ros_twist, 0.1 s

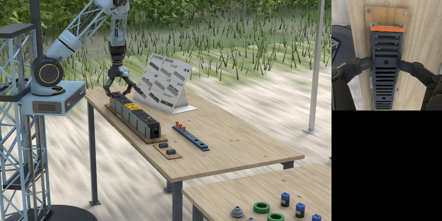R 281 512 87, 2 2 -100, 85 52 2, 50, tips 0 -41 164, 30 122 158, 0 33 160, -30 123 159. Base. Camera 989 -2410 925, -14 94 -30, 99 15 0

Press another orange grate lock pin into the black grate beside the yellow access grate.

twist: {linear: {x: -0.001, y: -0.005, z: 0.000}, angular: {x: 0.00, y: 0.00, z: 0.00}}
gripper: {position: 0.035}
thumb: {thumb_x: 0.000, thumb_y: 0.000, thumb_z: 0.000}
index: {index_x: 0.000, index_y: 0.000, index_z: 0.000}
middle: {middle_x: 0.000, middle_y: 0.000, middle_z: 0.000}
ring: {ring_x: 0.000, ring_y: 0.000, ring_z: 0.000}
cmd_vel: {linear: {x: 0.000, y: 0.000}, angular: {z: 0.00}}
